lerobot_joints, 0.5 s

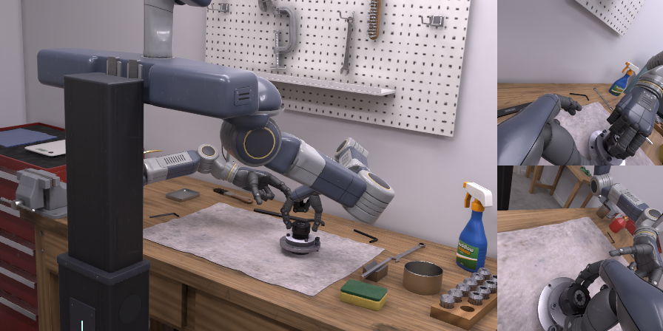R joints 34 64 -77 69 97 -86 -80, 484 -103 78, -1 0 -100, -35 94 0, 53, tips 15 12 124, 24 81 126, 7 81 125, -10 40 66, -22 39 60. L joints 44 37 -65 79 91 -54 7, 524 20 118, -27 -84 -47, -95 30 0, 93, tips 15 7 124, 24 -101 125, 7 -101 125, -10 -40 66, -22 -39 59. Torso joints 681. Base. Camera -932 -956 677, 78 57 -26, 60 -80 4
{"right_j1.pos": 33.8, "right_j2.pos": 63.9, "right_j3.pos": -76.5, "right_j4.pos": 69.3, "right_j5.pos": 97.4, "right_j6.pos": -85.5, "right_j7.pos": -79.6, "right_grip.pos": 56, "right_thumb_x.pos": 14.9, "right_thumb_y.pos": 12.5, "right_thumb_z.pos": 124.5, "right_index_x.pos": 23.9, "right_index_y.pos": 80.8, "right_index_z.pos": 125.5, "right_middle_x.pos": 6.6, "right_middle_y.pos": 81.1, "right_middle_z.pos": 125.1, "right_ring_x.pos": -9.9, "right_ring_y.pos": 40.3, "right_ring_z.pos": 65.8, "right_little_x.pos": -21.7, "right_little_y.pos": 38.8, "right_little_z.pos": 59.6, "left_j1.pos": 43.9, "left_j2.pos": 37.4, "left_j3.pos": -65.2, "left_j4.pos": 78.8, "left_j5.pos": 91.4, "left_j6.pos": -53.9, "left_j7.pos": 7.1, "left_grip.pos": 97, "left_thumb_x.pos": 15.2, "left_thumb_y.pos": 7.1, "left_thumb_z.pos": 124.3, "left_index_x.pos": 24.0, "left_index_y.pos": -101.1, "left_index_z.pos": 125.4, "left_middle_x.pos": 6.7, "left_middle_y.pos": -101.1, "left_middle_z.pos": 125.1, "left_ring_x.pos": -10.1, "left_ring_y.pos": -40.1, "left_ring_z.pos": 65.9, "left_little_x.pos": -21.6, "left_little_y.pos": -38.7, "left_little_z.pos": 59.5, "t1.pos": 680.8, "forward.pos": 0.0, "left.pos": 0.0, "turn_left.pos": 0.0}

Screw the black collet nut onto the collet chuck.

{"right_j1.pos": 25.0, "right_j2.pos": 68.2, "right_j3.pos": -77.3, "right_j4.pos": 58.3, "right_j5.pos": 101.2, "right_j6.pos": -96.6, "right_j7.pos": -100.2, "right_grip.pos": 32, "right_thumb_x.pos": 15.0, "right_thumb_y.pos": 18.8, "right_thumb_z.pos": 124.5, "right_index_x.pos": 24.0, "right_index_y.pos": 75.2, "right_index_z.pos": 125.6, "right_middle_x.pos": 6.6, "right_middle_y.pos": 75.6, "right_middle_z.pos": 125.2, "right_ring_x.pos": -9.9, "right_ring_y.pos": 40.3, "right_ring_z.pos": 65.9, "right_little_x.pos": -21.5, "right_little_y.pos": 38.8, "right_little_z.pos": 59.6, "left_j1.pos": 44.0, "left_j2.pos": 37.4, "left_j3.pos": -65.3, "left_j4.pos": 79.2, "left_j5.pos": 91.1, "left_j6.pos": -53.9, "left_j7.pos": 7.4, "left_grip.pos": 97, "left_thumb_x.pos": 15.3, "left_thumb_y.pos": 6.8, "left_thumb_z.pos": 124.3, "left_index_x.pos": 24.0, "left_index_y.pos": -101.1, "left_index_z.pos": 125.4, "left_middle_x.pos": 6.6, "left_middle_y.pos": -101.3, "left_middle_z.pos": 125.1, "left_ring_x.pos": -10.1, "left_ring_y.pos": -40.2, "left_ring_z.pos": 66.0, "left_little_x.pos": -21.3, "left_little_y.pos": -38.6, "left_little_z.pos": 59.4, "t1.pos": 680.4, "forward.pos": 0.0, "left.pos": 0.0, "turn_left.pos": 0.0}
